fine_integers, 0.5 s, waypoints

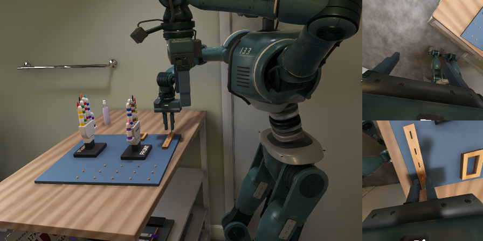R 367 -273 65, 1 -1 -100, 96 -26 1, 16. L 352 386 373, 0 0 -100, 0 -100 0, 110. Base. Camera 409 1105 552, -7 -95 -32, -99 9 -7
36673,-27261,6549,24902,19003,53,1594,35218,38581,37307,-31413,-16,-16,11000,0,0,0

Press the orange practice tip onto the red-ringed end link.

36648,-27077,4354,25117,18911,15,1594,35234,38578,37293,-31416,-20,-14,11000,-2,7,-4
